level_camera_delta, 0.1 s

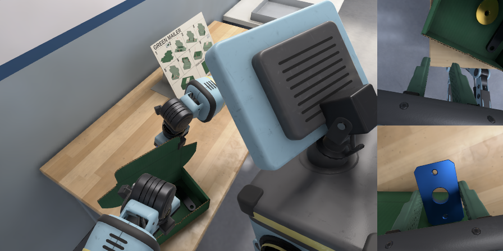R -69 684 489, -17 98 13, 66 1 76, 54. L -80 654 217, -5 100 4, 67 0 74, 30. Base. Camera 834, 0 75 66, 100 0 0

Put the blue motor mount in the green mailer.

R500500498500500500490 L500500499500500500500 B497506500
